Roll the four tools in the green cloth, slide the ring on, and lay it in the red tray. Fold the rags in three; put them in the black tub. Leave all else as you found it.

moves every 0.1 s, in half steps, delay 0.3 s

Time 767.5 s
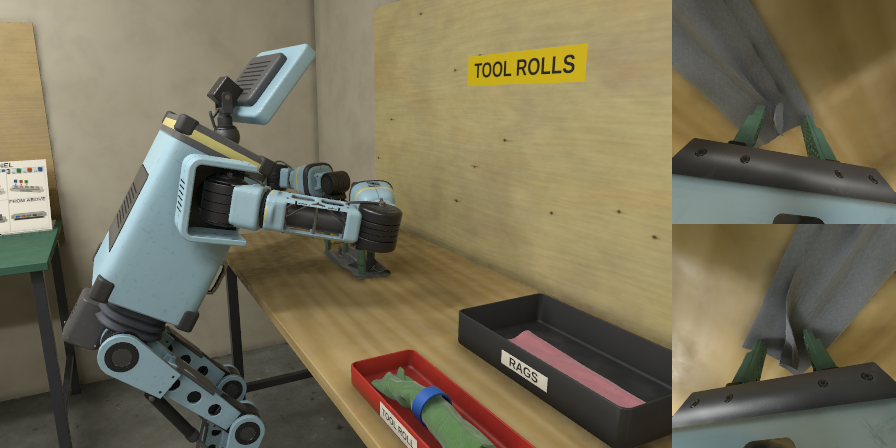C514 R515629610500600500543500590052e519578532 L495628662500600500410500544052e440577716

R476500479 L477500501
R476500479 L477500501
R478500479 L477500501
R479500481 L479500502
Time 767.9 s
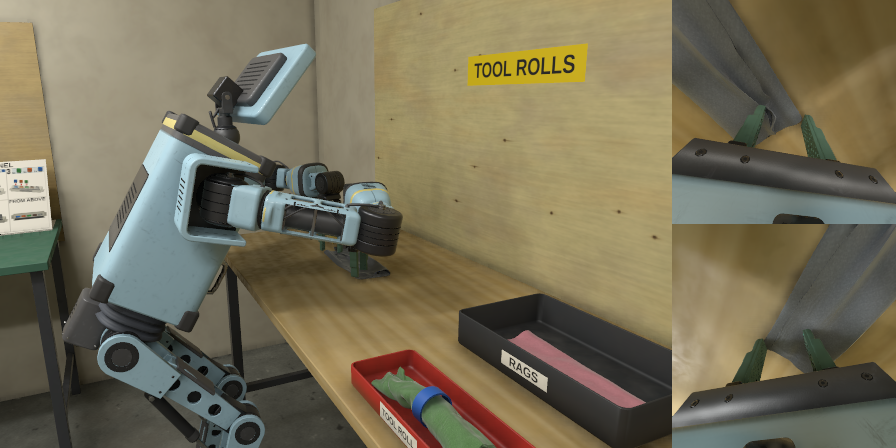C514 R510629606500600500543500590052e519578528 L490628662500600501410500544052e438577718

R483500484 L484500501
R486498487 L487498501
R489490492e501488494 L489490502
R493480494 L491480502
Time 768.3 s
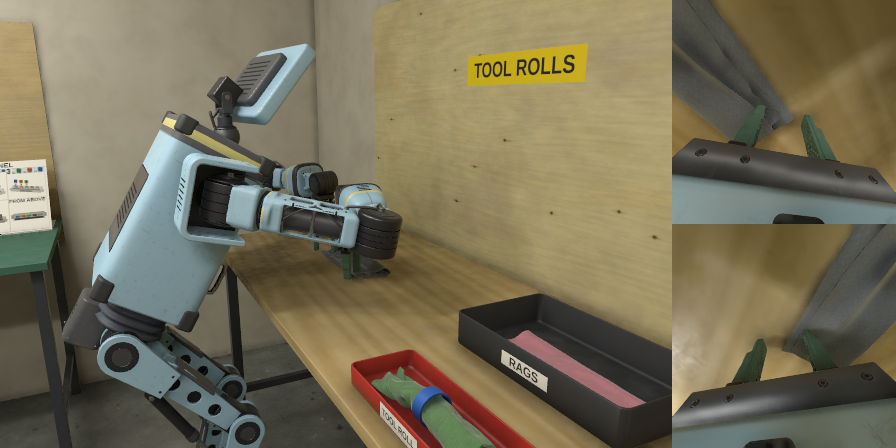C514 R505629601500600500543500590052e518579525 L486628662500600500410500544052e435577720

R495476495 L494476501
R496478497 L494478499
R500486500 L498486500
R500494500
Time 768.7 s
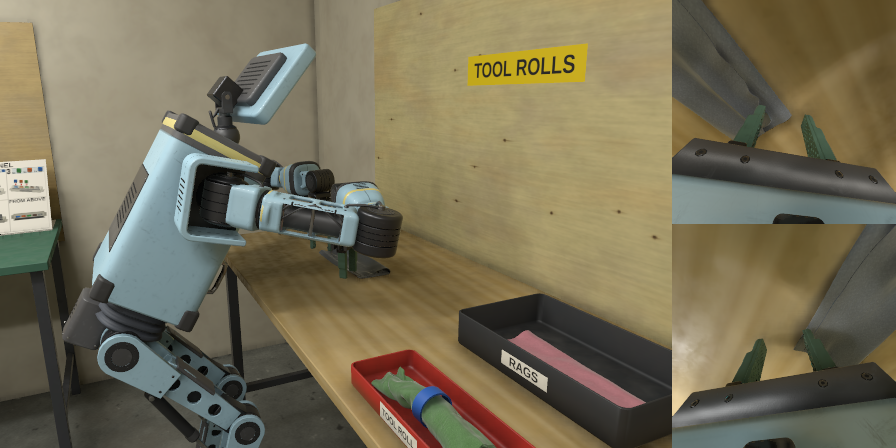C514 R503626600500600500543500590052e518576524 L483625663500600501410500544052e434576721

hold
hold
R504500501502508500500 L502500498500490498500
R505500503502516500497 L505500497500480498497
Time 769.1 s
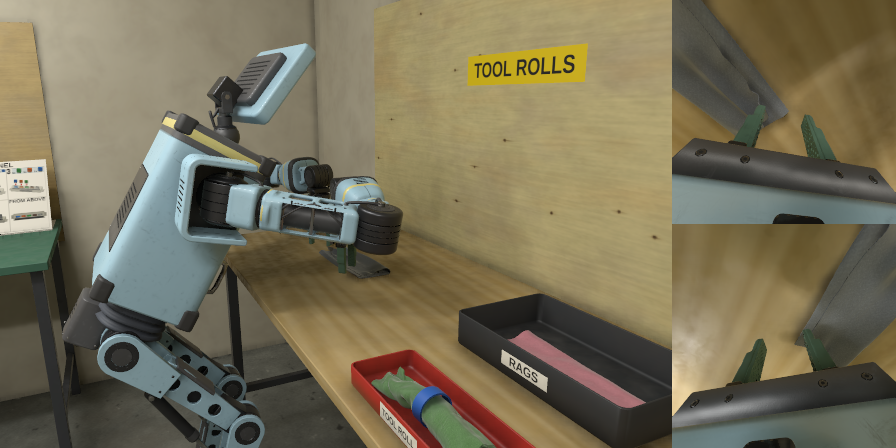C514 R503624599500600500543500590052e519576524 L483623662500600500410499544052e434575721

R509500504502520500500 L505500495498474498500e502494500
R513500507502522498500 L507500495498470498500
R515500507504526499500 L509500494498468498500
R514500509504528501500 L512500492496466497500
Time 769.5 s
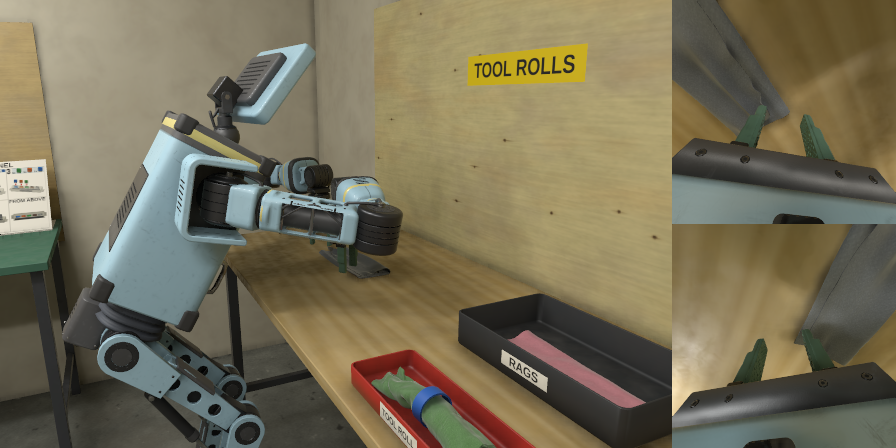C514 R504624600500600501551499586049e519576524 L484623662501600500405501532049e435575721

R515500507502528500500 L512500492496466497500
R514500509502526498497 L510502492498466498497
R512502509502526498500 L510502492500470498500
R512502509502526500496 L510502492498472498500
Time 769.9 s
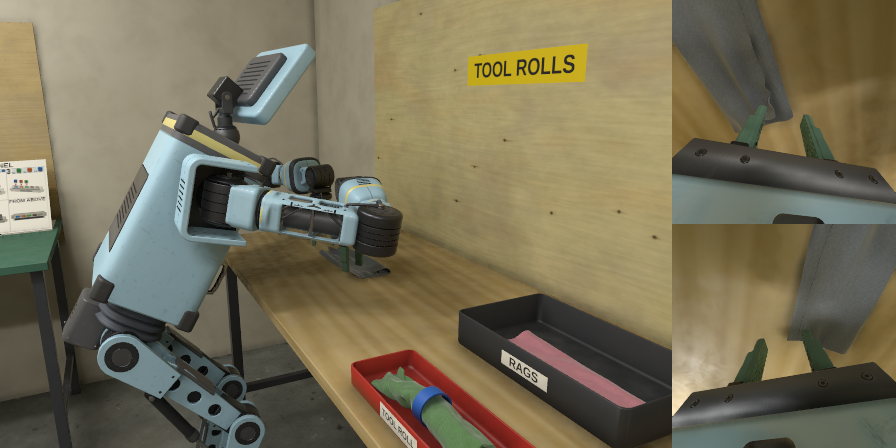C514 R507624601501600503568497574049e518577524 L486623660503600499400503507049e436575720

R511504508502524500500 L510504492498470498500
R508508510502524498500 L510508490500470498500
R506510511502526498500 L508510489500472498500
R506510509502524498500e500500508 L508512489500474498500
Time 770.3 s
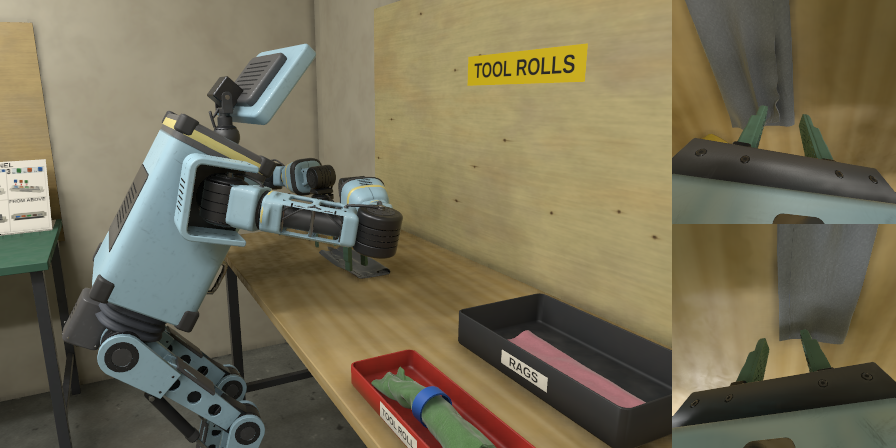C514 R510624603502600504580495559045e518578524 L488623659505600499401505484046e437577719

R505508507500522498500 L508510493500476498500
R505506505500518498500 L505506495500482500500
R503504505500510500500 L502502498500490500500
hold
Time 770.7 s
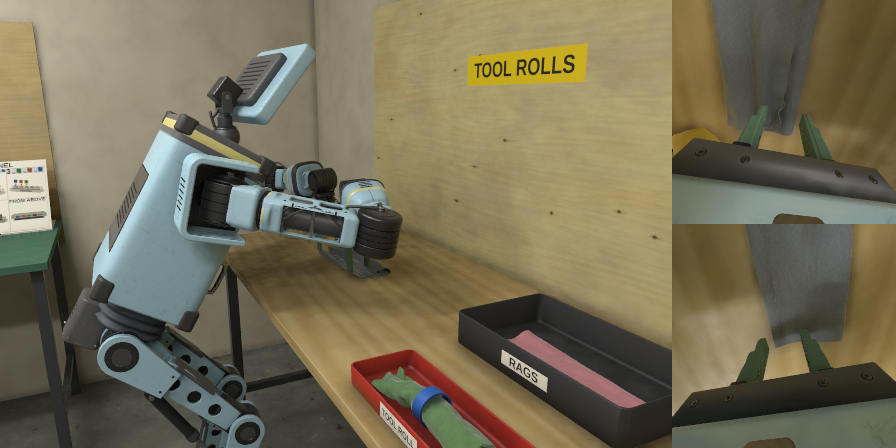C514 R511626605505600505590493544045e518578526 L490625657506600500406506465046e439579717

L500500500
L500500500500500500500
hold
R500504500 L498504498
R500510500 L498508498
R500514498498500500500 L498512498502500500500
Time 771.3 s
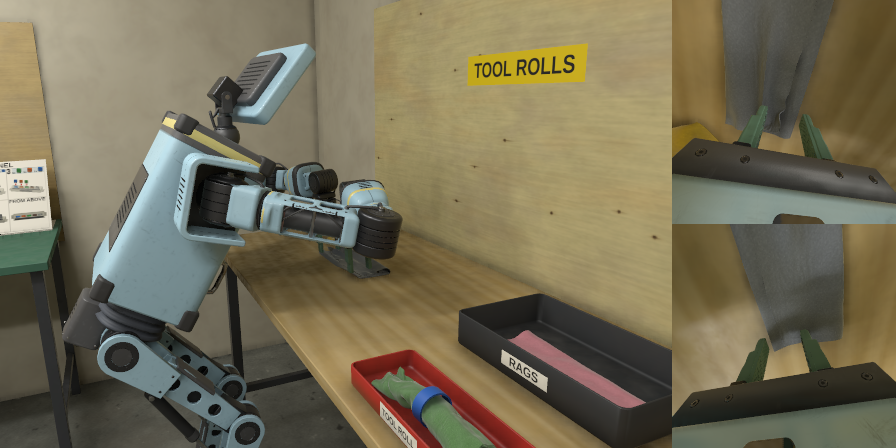C514 R512627606505600505592493540045e518579527 L490626656506600501408506461046e440579716

R498514498 L498514498
R498512500 L498512498
R500508500 L500508500
L500504500
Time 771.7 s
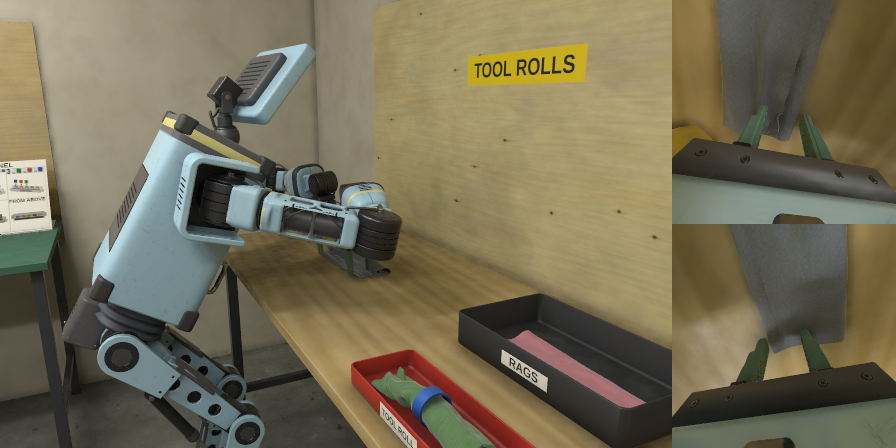C514 R512629606505600504592494540045e518580527 L490628656506600502408506461046e440580716

R500502500
hold
hold
hold
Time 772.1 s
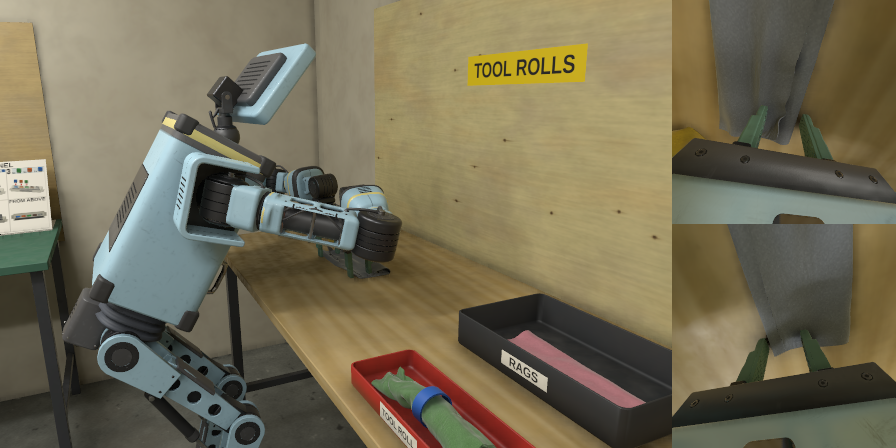C514 R512630606505600504592494540045e518580527 L490629656506600502408506461046e440581716

R500502500 L500502500
R502506500 L500506500
R502508500 L500508500
R500506500 L500506500
R500508500 L502506500
R500508500500500500496 L502508500500500500495
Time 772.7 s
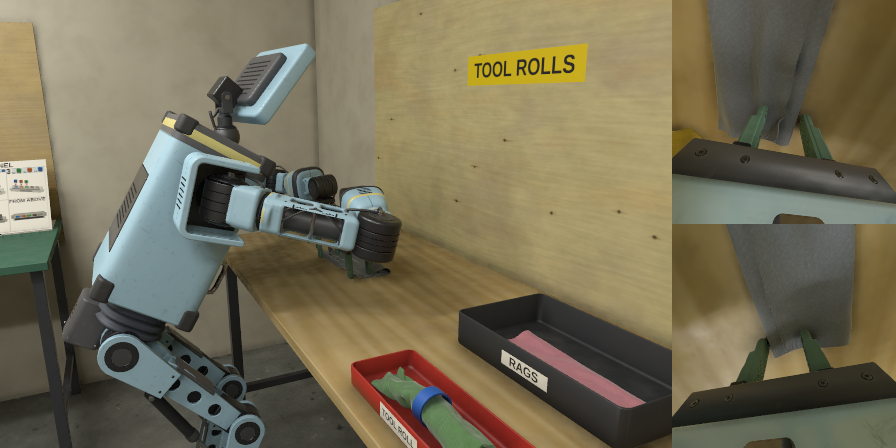C514 R512631606505600504592494540045e518581527 L490630656506600502408507461046e440581716

hold
L502506500
R504506503500500500497
hold
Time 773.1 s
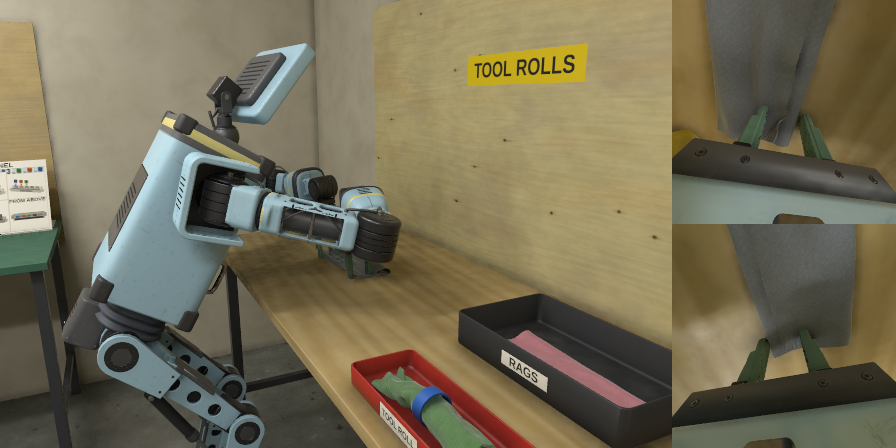C514 R511631606505600504591494540042e518581527 L489630655506600502408506461041e440581716

hold
R502506500502500498496 L505506503500500498492
hold
R502508500
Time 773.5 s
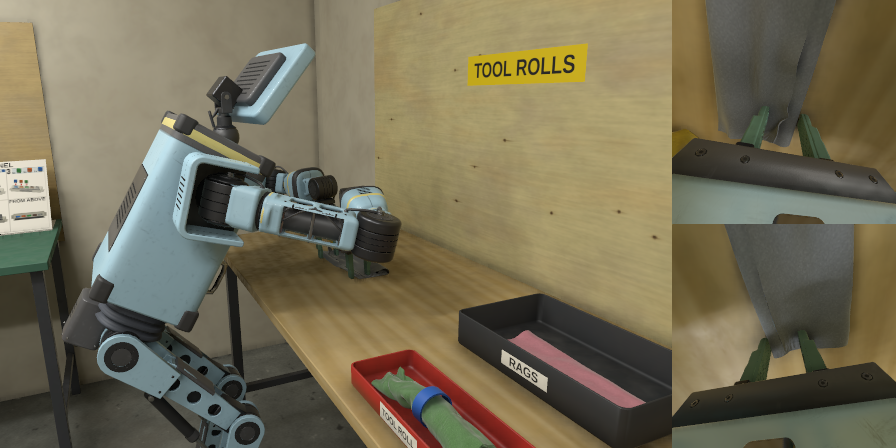C514 R512631606506600504591493540035e518581527 L489630655505600502408506461041e440581716

hold
R502506500500500500495 L504504503500500500496
R504506501 L504506503
R504508501500500502495 L504506503500500500495
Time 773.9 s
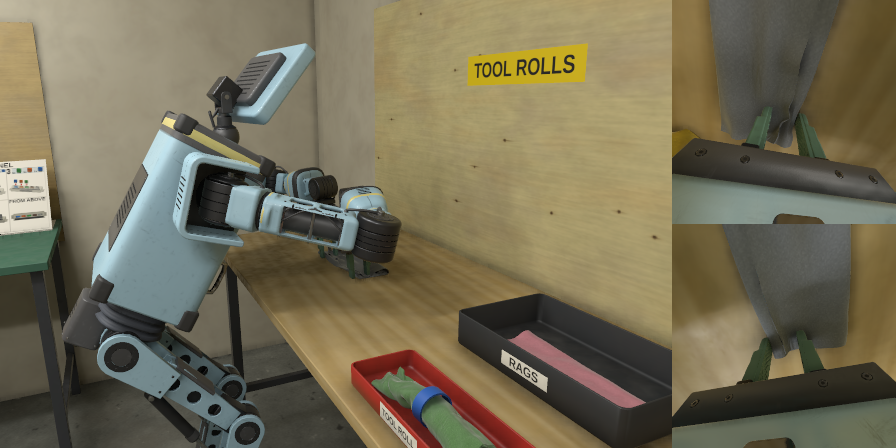C514 R512631606506600504591493540035e518581527 L490630656506600502408506461034e440581716

hold
R502506500500500500496 L502506500500500500496
hold
R502508500500500502495 L500508500500500502495
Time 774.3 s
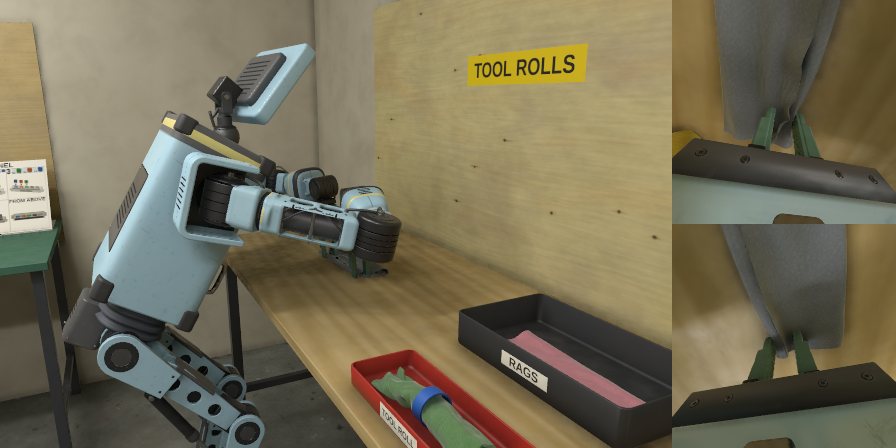C514 R512631606506600504591493540022e518581527 L491630656507600502408507461022e440581716

L502508502
R502508500500500502495 L502506502500500502495
hold
R500508500498500502497 L500506500500500502497
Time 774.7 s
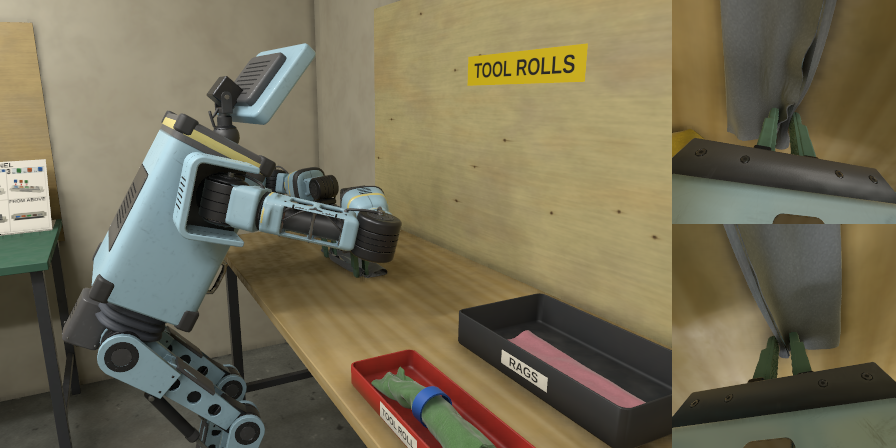C514 R513631606506600505591493540013e518581527 L491630656507600502408507461013e440581716

R502508500
R500508500500500502495 L502508502500500500495
R500506500 L502506502500500500495
R502506500
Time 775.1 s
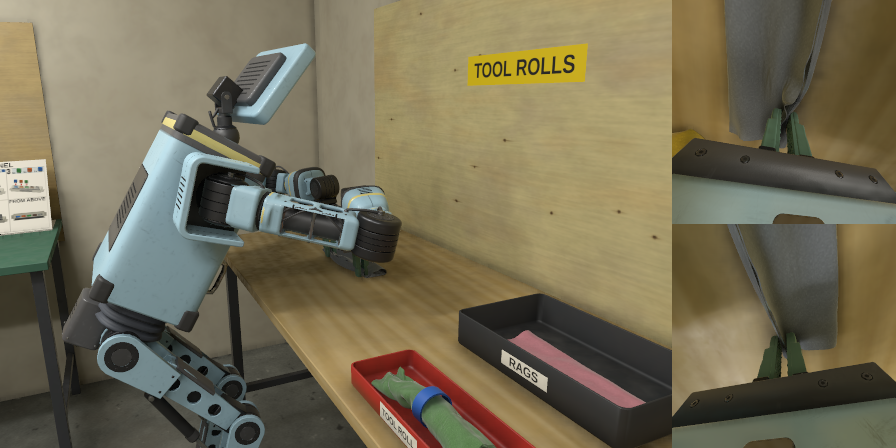C514 R513631607506600504591493540005e518581528 L491630656506600502408507461005e440581715

R502508500
hold
L502508502500500502490
hold
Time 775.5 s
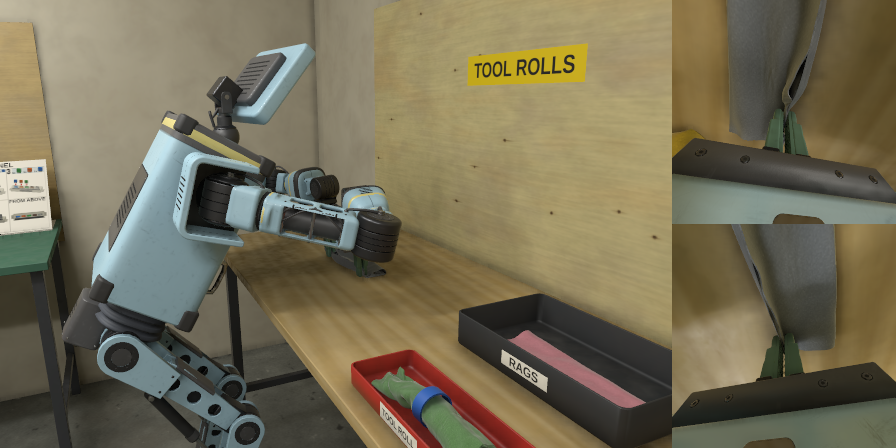C514 R513631607506600504591493540005e518581528 L491630656507600502408507461005e440581716

L502506502
hold
R502506500
hold
R504508501
L502508502
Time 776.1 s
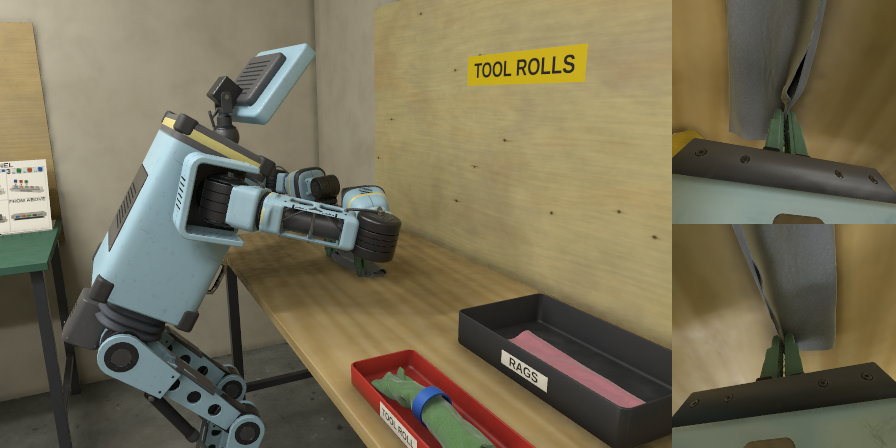C514 R513631607506600504591493540005e518581528 L492630656506600501408506461004e440581716

hold
L502506502
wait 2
R502500500 L504500503500500498500
R502492500502502498500 L505492503
R504480501502502498490 L507480504501500496500
R506470501502500498500 L507470504499500496500
